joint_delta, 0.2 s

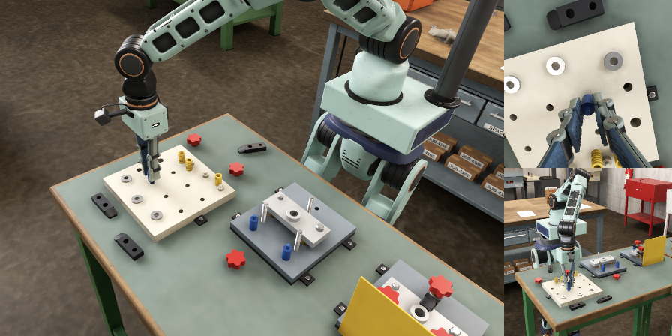R joints 0 55 -35 82 35 55 -43, 569 -218 923, 0 0 -100, -2 -100 0, 17. Torso joints 423. Base. Camera 907 434 1543, -55 -53 -65, -73 68 7

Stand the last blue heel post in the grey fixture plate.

R489471491513486515507483 B500500500
